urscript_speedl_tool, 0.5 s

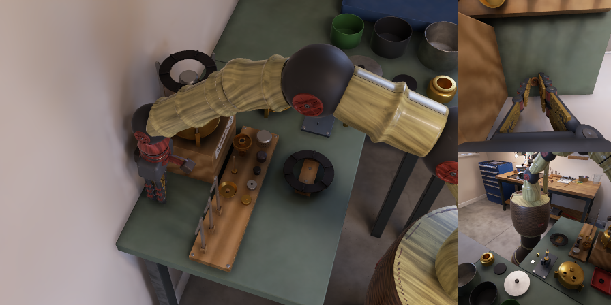R -191 1137 681, -6 100 2, -33 0 -95, 19. Camera 1162, -1 82 57, 100 2 0

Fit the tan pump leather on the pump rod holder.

speedl(in_tool([0.010, 0.000, -0.087, 0.01, -0.04, 0.00]), a=5)
rq_move(223)
